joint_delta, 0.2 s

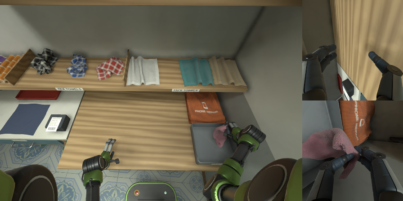R joints 45 3 88 9 -83 -45, 498 -507 165, 79 0 -61, 61 -1 79, 0, tips 0 -5 141, 12 10 146, -12 9 146. L joints 15 -33 113 6 -67 -26, 369 240 137, 80 -12 -58, -58 9 -81, 78, tips 0 49 145, 12 -47 146, -12 -47 146. Torso joints 817. Base. Head 0 54. Camera 104 -1 1013, 58 0 -81, 0 -100 0

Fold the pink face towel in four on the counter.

R464549398479539532500t500524485i500474485m500473485 L500500500500500500501t500500500i500500500m500499500 B500500500 E500500
